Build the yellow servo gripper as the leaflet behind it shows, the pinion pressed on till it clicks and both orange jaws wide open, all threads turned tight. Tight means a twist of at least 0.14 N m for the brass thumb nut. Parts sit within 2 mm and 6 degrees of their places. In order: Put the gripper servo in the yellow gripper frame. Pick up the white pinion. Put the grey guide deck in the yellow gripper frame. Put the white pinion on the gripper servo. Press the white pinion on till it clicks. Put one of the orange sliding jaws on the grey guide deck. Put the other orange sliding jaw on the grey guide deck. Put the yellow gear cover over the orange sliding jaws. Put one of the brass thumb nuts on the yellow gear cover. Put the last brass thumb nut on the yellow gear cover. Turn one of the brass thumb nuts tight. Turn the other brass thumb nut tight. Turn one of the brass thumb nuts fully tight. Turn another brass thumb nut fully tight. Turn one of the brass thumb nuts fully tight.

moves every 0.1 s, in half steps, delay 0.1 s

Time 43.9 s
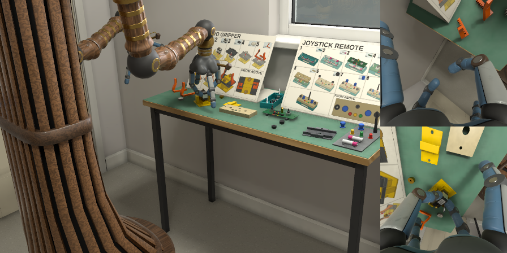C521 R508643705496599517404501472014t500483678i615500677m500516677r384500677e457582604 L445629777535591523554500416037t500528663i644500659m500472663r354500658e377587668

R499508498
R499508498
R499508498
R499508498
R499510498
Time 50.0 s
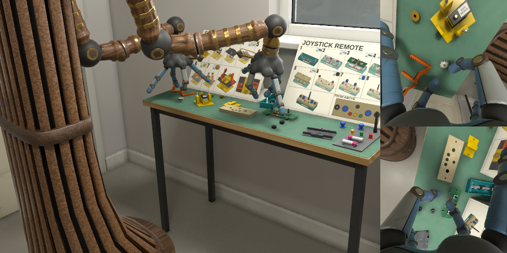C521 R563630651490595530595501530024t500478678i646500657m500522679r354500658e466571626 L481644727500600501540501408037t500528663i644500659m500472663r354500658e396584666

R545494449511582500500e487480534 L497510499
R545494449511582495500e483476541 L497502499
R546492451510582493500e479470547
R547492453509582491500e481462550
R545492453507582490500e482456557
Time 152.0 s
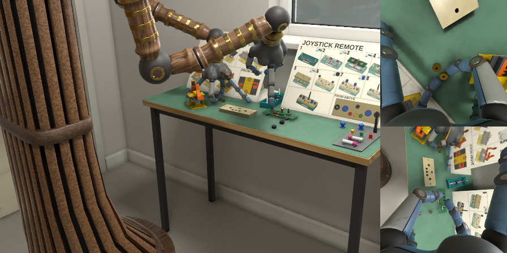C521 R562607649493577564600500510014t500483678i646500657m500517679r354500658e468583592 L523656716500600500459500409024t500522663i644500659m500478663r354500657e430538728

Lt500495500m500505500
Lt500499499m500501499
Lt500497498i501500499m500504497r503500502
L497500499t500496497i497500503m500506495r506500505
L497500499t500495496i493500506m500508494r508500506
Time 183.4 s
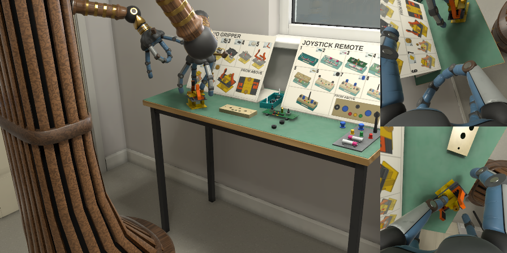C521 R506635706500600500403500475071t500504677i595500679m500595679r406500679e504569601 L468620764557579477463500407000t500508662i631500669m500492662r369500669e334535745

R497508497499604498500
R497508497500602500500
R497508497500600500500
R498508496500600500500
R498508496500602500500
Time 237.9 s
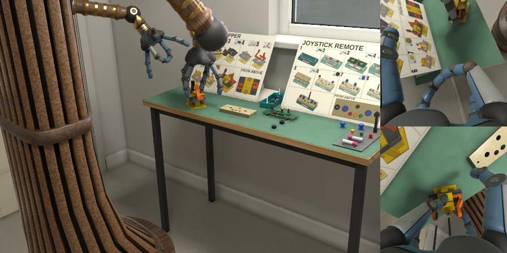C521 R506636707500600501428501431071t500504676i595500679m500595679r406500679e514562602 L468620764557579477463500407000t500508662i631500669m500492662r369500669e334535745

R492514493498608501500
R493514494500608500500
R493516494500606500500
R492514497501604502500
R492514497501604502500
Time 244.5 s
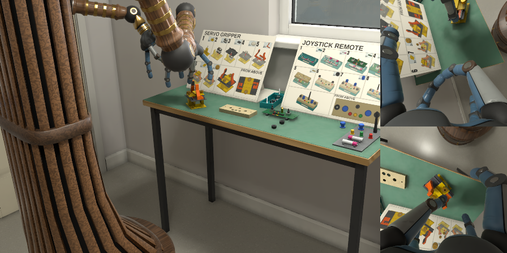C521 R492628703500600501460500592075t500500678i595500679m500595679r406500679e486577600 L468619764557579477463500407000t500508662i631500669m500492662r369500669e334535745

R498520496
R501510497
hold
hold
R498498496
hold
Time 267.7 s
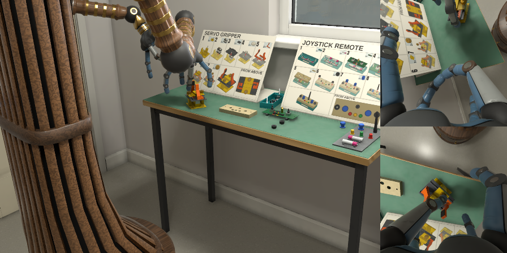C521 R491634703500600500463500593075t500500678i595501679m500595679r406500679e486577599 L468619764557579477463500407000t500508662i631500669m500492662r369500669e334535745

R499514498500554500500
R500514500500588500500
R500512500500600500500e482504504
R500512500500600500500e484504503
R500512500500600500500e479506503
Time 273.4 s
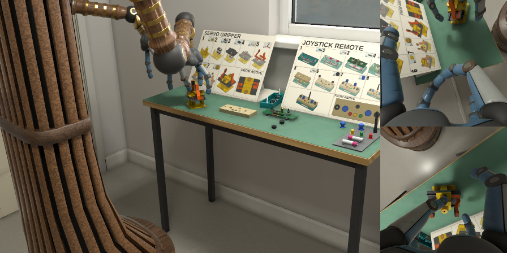C521 R492636703500600499560500580071t500504676i595501679m500595679r406500679e480579600 L468620764557579477463500407000t500508662i631500669m500492662r369500669e334535745

R498512496502600499500
R499512498500600500500
R501512497500600500500
R501512497500600500500
R501512497500600500500
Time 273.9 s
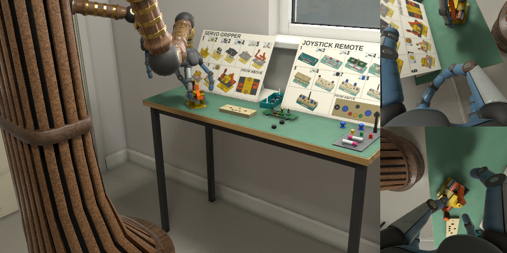C521 R491636703500600500600500498070t500505676i595501679m500595679r406500679e476580601 L468619764557579477463500407000t500508662i631500669m500492662r369500669e334535745

R501512497500600500500
R503512497500598500500
R502510495502596499500
R502510495501596497500
R502510495500594500500
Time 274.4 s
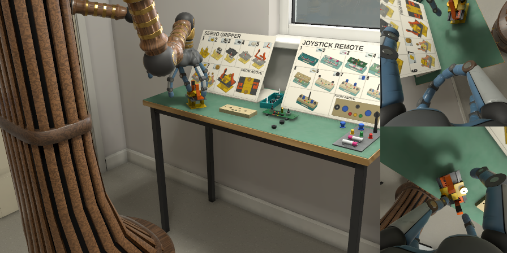C521 R491636703500600500558500418069t500505676i595501679m500595679r406500679e472580602 L468620764557579477463500407000t500508662i631500669m500492662r369500669e334535745

R502502495500570500500
R499490494500532500500
R500486496
R498490496
hold
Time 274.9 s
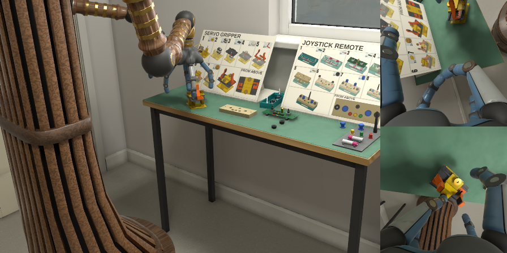C521 R492634703500600500521500402074t500500678i595501679m500595679r406500679e470581602 L468620764557579477463500407000t500508662i631500669m500492662r369500669e334535745

hold
hold
hold
R501498497500460500500e515496504
R502498499500420500500
R504500498500406500500
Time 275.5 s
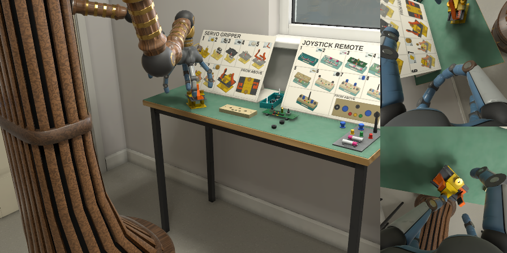C521 R491634703500600500533500406075t500500678i595501679m500595679r406500679e471580602 L468619764557579477463500407000t500508662i631500669m500492662r369500669e334535745

R501500497500404500500
R499498498500404500500
R499498498500402500500
R501498497500402500500
R501498497500404500500
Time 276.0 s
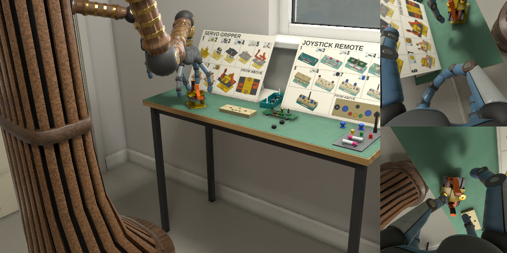C521 R491634703500600500596500471075t500500678i595501679m500595679r406500679e474580601 L468619764557579477463500407000t500508662i631500669m500492662r369500669e334535745

R500498496500404500500e524494500
R498500496500404500500
R501500497501404502500
R501498497499402503500
R501498497498402501500
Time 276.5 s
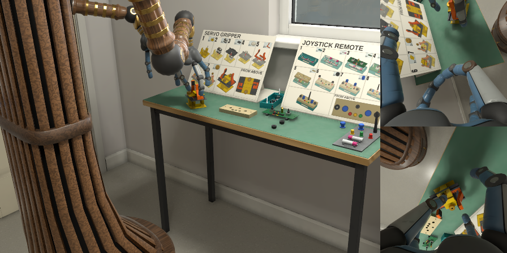C521 R491634703500600500579500561075t500500678i595501679m500595679r406500679e478579600 L468620764557579477463500407000t500508662i631500669m500492662r369500669e334535745

R499498498500404500500
R501498497500404500500
R500498496500402500500e532490503
R498500496500400500500
R499506498500420500500
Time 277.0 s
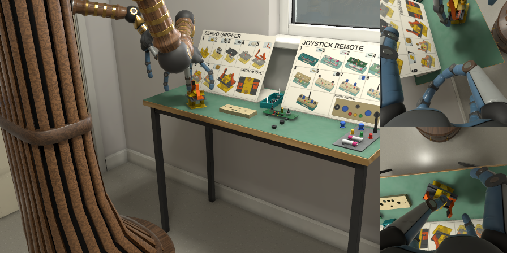C521 R492634703500600500496500600075t500500678i595501679m500595679r406500679e485578600 L468620764557579477463500407000t500508662i631500669m500492662r369500669e334535745

R501516497500460500500
R501520497501510502500
R497514499501562502500
R497514499500594500500
R497512499500602500500
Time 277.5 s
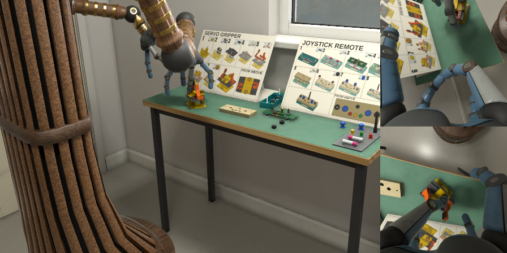C521 R492636703500600500479500598072t500503677i595500679m500595679r406500679e486577599 L468619764557579477463500407000t500508662i631500669m500492662r369500669e334535745

R497512499500602500500
R499512498500600500500
R499512498500600500500e486502502
R498512496500600500500e487502501
R499512498502600499500
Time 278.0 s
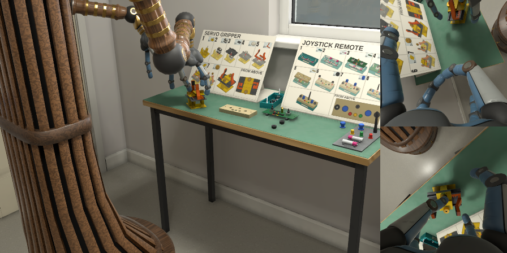C521 R492636703500600499569500573071t500504676i595500679m500595679r406500679e479579601 L468619764557579477463500407000t500508662i631500669m500492662r369500669e334535745

R499512498502600499500
R501510497500600500500
R501510497500600500500
R500510496500600500500
R500510496500598500500
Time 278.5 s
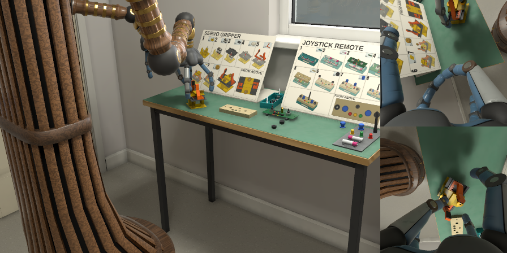C521 R492636703500600500599500486070t500505676i595500679m500595679r406500679e475580601 L468620764557579477463500407000t500508662i631500669m500492662r369500669e334535745

R500510496500596500500
R499510494500596500500
R499510494500596500500
R499510494499594498500 Lt500498499
R499500494499566498500
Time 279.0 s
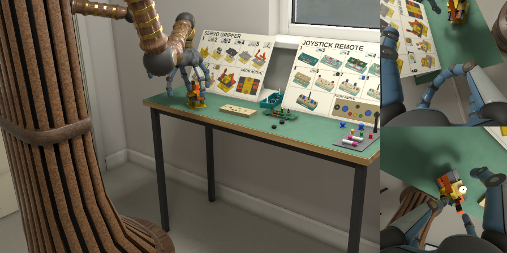C521 R492636704500600500549500413069t500506675i595500679m500595679r406500679e471580602 L468620764557579477463500407000t500508662i631500669m500492662r369500669e334535745

R499486494500528500500e506498504
R498484496
Lt500499499
hold
hold
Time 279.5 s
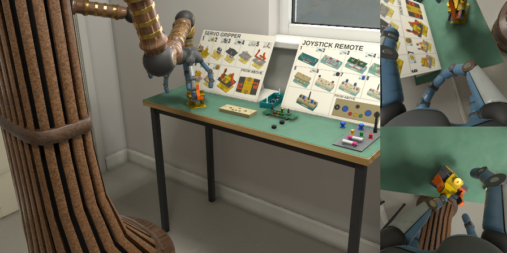C521 R492634703500600500521500402075t500500678i595500679m500595679r406500679e471580602 L468619764557579477463500407000t500508662i631500669m500492662r369500669e334535745

R501498497500458500500
R501498497500416500500
R499500498500404500500
R499500498500404500500
R499498498501404502500
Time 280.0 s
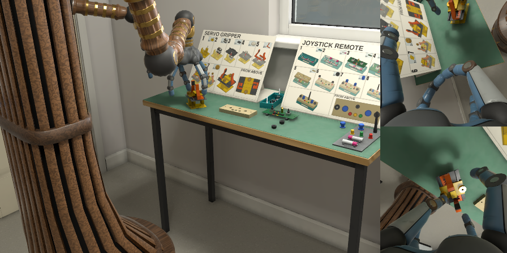C521 R491634703500600500573500431075t500500678i595501679m500595679r406500679e472580602 L468620764557579477463500407000t500508662i631500669m500492662r369500669e334535745

R501498497501402502500
R501498497500402500500e522496501
R499498498500404500500
R501500497500404500500
R501500497500402500500
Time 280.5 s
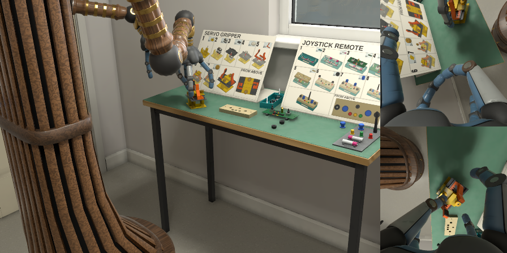C521 R491634703500600500598500520075t500500678i595501679m500595679r406500679e476580601 L468620764557579477463500407000t500508662i631500669m500492662r369500669e334535745

R498498496500402500500
R498498496500404500500
R501498497500404500500e528490503
R501498497498404501500
R501500497498404501500
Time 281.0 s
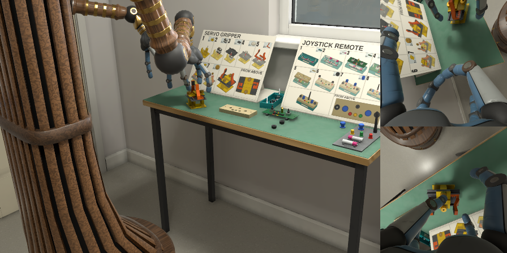C521 R492634703501600500541500591075t500500678i595501679m500595679r406500679e481579600 L468619764557579477463500407000t500508662i631500669m500492662r369500669e334535745

R499498498501402502500
R501498497501400502500
R498506496500422500500
R499518498500464500500e517494503
R499520498500516500500e502500504
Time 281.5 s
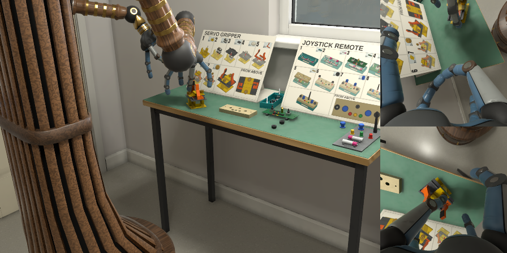C521 R491635703500600500460500592074t500501678i595501679m500595679r406500679e487577599 L468620764557579477463500407000t500508662i631500669m500492662r369500669e334535745

R501514497500568500500e484506503
R499512498500596500500e474508505
R500512500500602500500e474506505
R500512500500600500500e476506504
R499512498502600499500e477506504
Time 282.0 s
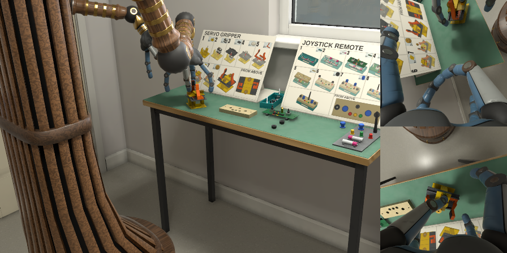C521 R491636703500600499529501596072t500503677i595500679m500595679r406500679e483578600 L468620764557579477463500407000t500508662i631500669m500492662r369500669e334535745

R499512498502600499500
R502512499500600500500
R501512497500600500500
R501512497502600499500
R501512497502600499500
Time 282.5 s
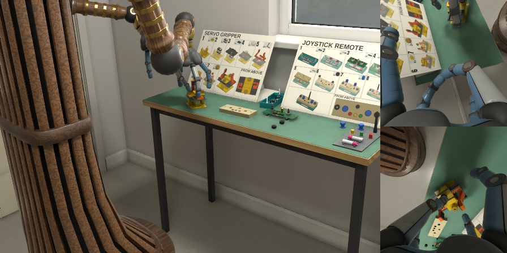C521 R491636703500600500595500532072t500503677i595500679m500595679r406500679e478579601 L468620764557579477463500407000t500508662i631500669m500492662r369500669e334535745

R501512497500600500500
R503512497500600500500
R503512497499600498500
R503512497499598498500
R502510495500596500500
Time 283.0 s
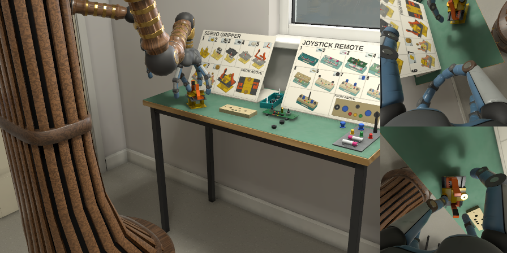C521 R491636704500600500581500441071t500504676i595500679m500595679r406500679e473580602 L468619764557579477463500407000t500508662i631500669m500492662r369500669e334535745

R504510494500596500500e495502498
R502510495499592498500
R501500493499562498500
R501488493500526500500
R500486496
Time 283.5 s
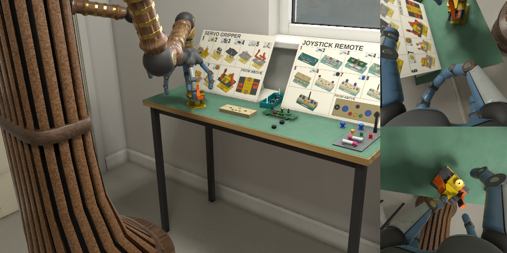C521 R491636703500600500521500402073t500502678i595501679m500595679r406500679e471580602 L468620764557579477463500407000t500508662i631500669m500492662r369500669e334535745

hold
hold
hold
R501498497500458500500 Lt500499499
R501498497500416500500
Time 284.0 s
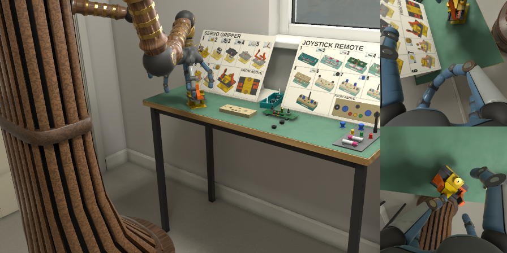C521 R491634703500600500525500403075t500500678i595501679m500595679r406500679e471580602 L468619764557579477463500407000t500508662i631500669m500492662r369500669e334535745

R501498497500402500500
R501500497500402500500
R499500498500402500500
R499498498500404500500
R501498497500404500500e522496499
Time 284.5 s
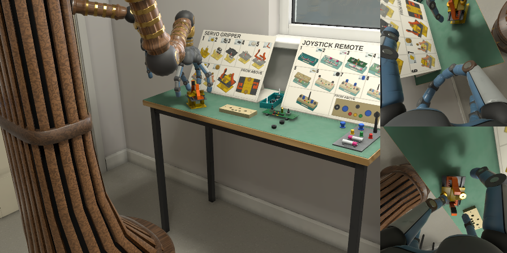C521 R492634703500600500593500464075t500500678i595501679m500595679r406500679e473580602 L468619764557579477463500407000t500508662i631500669m500492662r369500669e334535745

R500500496501402502500
R500500496501404502500
R499498498500404500500
R499498498500402500500
R501498497500402500500e528492503
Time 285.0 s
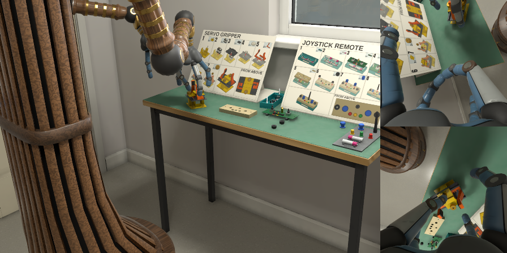C521 R491634703500600500584500555075t500500678i595501679m500595679r406500679e478579601 L468619764557579477463500407000t500508662i631500669m500492662r369500669e334535745

R501498497500404500500
R501498497500404500500
R499498498500404500500
R499498498498402501500
R498500496498400501500e535486504
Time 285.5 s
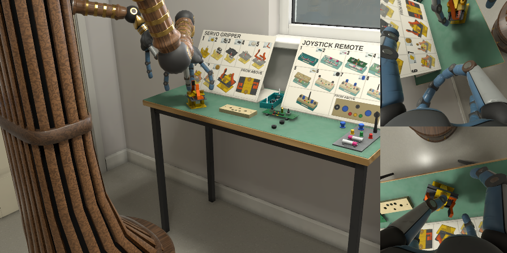C521 R492634703500600500504500600075t500500678i595501679m500595679r406500679e483578600 L468620764557579477463500407000t500508662i631500669m500492662r369500669e334535745

R498506496500422500500
R501518497500464500500
R499520498501516502500
R499512498501568502500
R499512498500596500500
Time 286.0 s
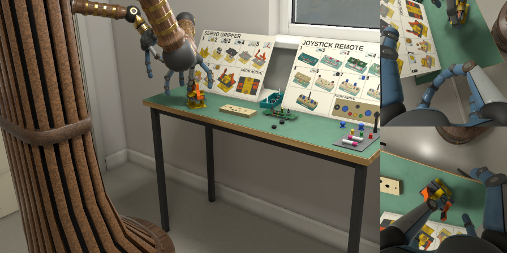C521 R492636703500600500473500596072t500503677i595500679m500595679r406500679e487577599 L468619764557579477463500407000t500508662i631500669m500492662r369500669e334535745

R499512498500602500500
R499510498500602500500
R499510498500600500500
R499510498502600499500e486504502
R499510498502600499500
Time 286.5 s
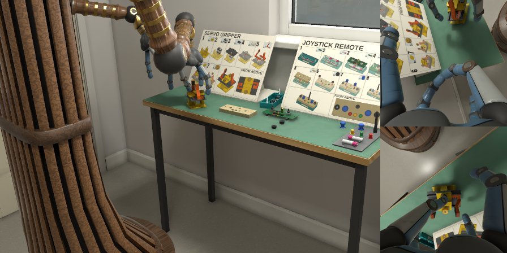C521 R491636703500600499563501578071t500504677i595500679m500595679r406500679e480579600 L468620764557579477463500407000t500508662i631500669m500492662r369500669e334535745

R501510497500600500500
R501510497500600500500
R501510497500600500500
R501510497502600499500
R501510497501600497500
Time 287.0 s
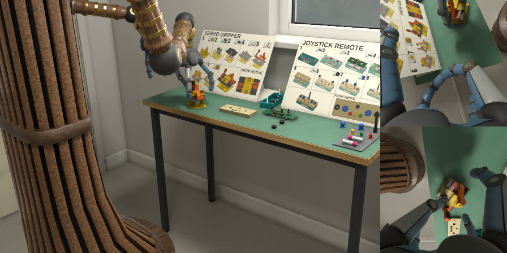C521 R491636703500600500600500494071t500504677i595501679m500595679r406500679e476580601 L468620764557579477463500407000t500508662i631500669m500492662r369500669e334535745

R503510497500598500500
R503510497500596500500
R503510497500596500500
R502510495500596500500
R502508495499594498500
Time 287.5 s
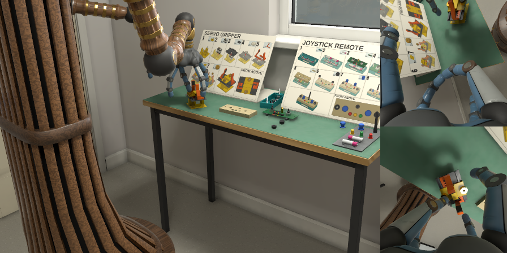C521 R491636704499600500555500416070t500504676i595500679m500595679r406500679e472580602 L468620764557579477463500407000t500508662i631500669m500492662r369500669e334535745

R502498495499564498500
R501486493e505498502
R500484496
R501490497500502500500
hold
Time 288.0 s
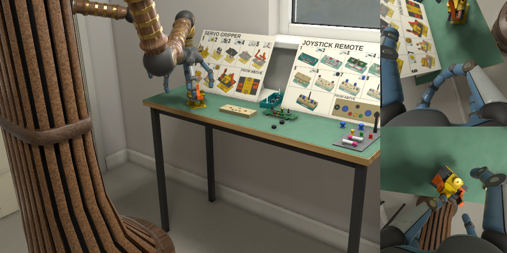C521 R492634703500600500521500402075t500500678i595500679m500595679r406500679e471580602 L468620764557579477463500407000t500508662i631500669m500492662r369500669e334535745

hold
hold
hold
R501502497502460499500
R501502497502418499500
R499502498500406500500
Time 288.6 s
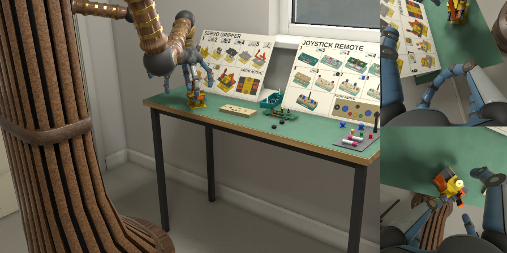C521 R492634703500600500541500409075t500500678i595501679m500595679r406500679e471580602 L468620764557579477463500407000t500508662i631500669m500492662r369500669e334535745

R499500498500404500500
R499498498500402500500
R501498497500402500500
R500498496500404500500e522496501
R500500496500404500500
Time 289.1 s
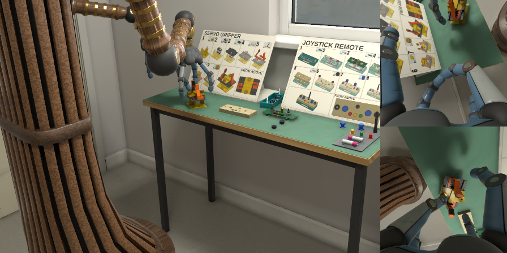C521 R492635703501600500598499480075t500500678i595501679m500595679r406500679e474580601 L468620764557579477463500407000t500508662i631500669m500492662r369500669e334535745

R501500497500404500500
R499498498498404501500
R499498498498402501500
R501498497500402500500
R500498496500404500500e527492501
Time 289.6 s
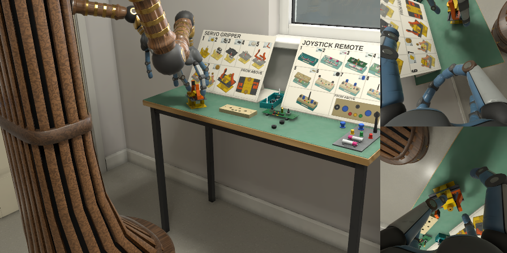C521 R492635703500600500573500568075t500500678i595501679m500595679r406500679e479579601 L468620764557579477463500407000t500508662i631500669m500492662r369500669e334535745

R498498496500404500500
R501500497500404500500
R499498498498402501500
R501498497498400501500
R501506497501420502500
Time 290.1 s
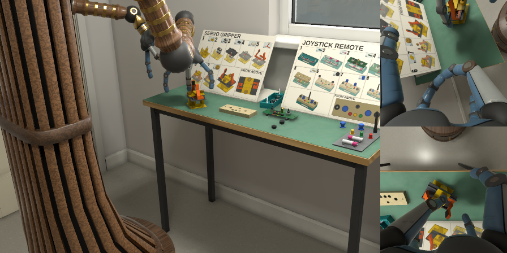C521 R492635703500600500486500599075t500500678i595501679m500595679r406500679e485577600 L468620764557579477463500407000t500508662i631500669m500492662r369500669e334535745

R501516497501460502500
R498520496500510500500e503498503
R497516499500562500500
R497514499500594500500
R498514501500602500500
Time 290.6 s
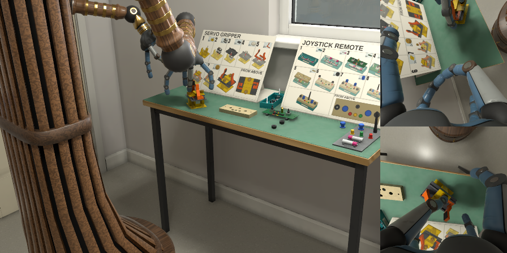C521 R492636703500600500489500599072t500503677i595500679m500595679r406500679e487577599 L468619763557579477463500407000t500508662i631500669m500492662r369500669e334535745

R498514501500600500500
R500514500502600499500
R499514498502600499500
R500514500502600499500 Lt500498499
R500514500502600499500
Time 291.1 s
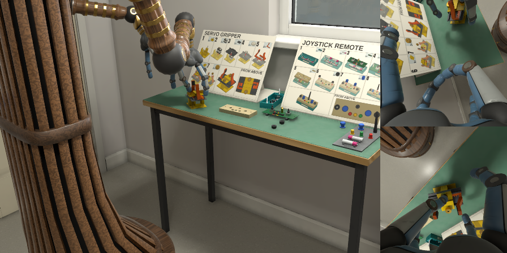C521 R492636703500600500575500566073t500502677i595500679m500595679r406500679e479579601 L468619764557579477463500407000t500508662i631500669m500492662r369500669e334535745

R500514500502600499500e489502500
R502514499502600499500
R504514498502600499500 Lt500499499
R504514498500600500500
R504514498500600500500
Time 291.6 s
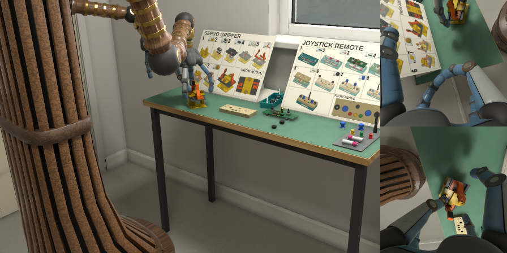C521 R491636703500600500597500477072t500503677i595500679m500595679r406500679e475580601 L468619764557579477463500407000t500508662i631500669m500492662r369500669e334535745

R503514497502598499500
R505512496501596497500
R505512496499596498500
R504512494500596500500
R504502494500568500500
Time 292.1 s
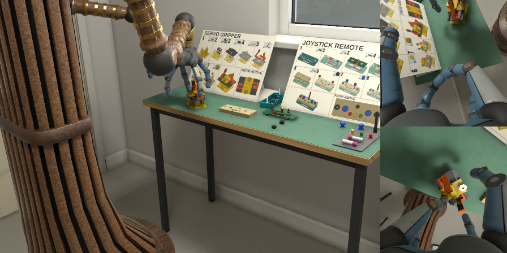C521 R491636704500600500540500409071t500504676i595500679m500595679r406500679e472580602 L468620764557579477463500407000t500508662i631500669m500492662r369500669e334535745

R501490493
R502486495499506498500
hold
hold
hold
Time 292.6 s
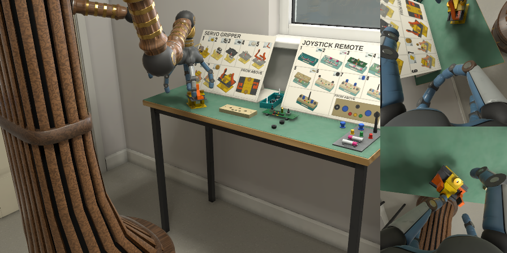C521 R492635703500600500520500402075t500500678i595500679m500595679r406500679e471580602 L468619764557579477463500407000t500508662i631500669m500492662r369500669e334535745

hold
hold
R499498498502458499500
R499498498503416501500e518498501
R499500498500404500500
R501500497500404500500
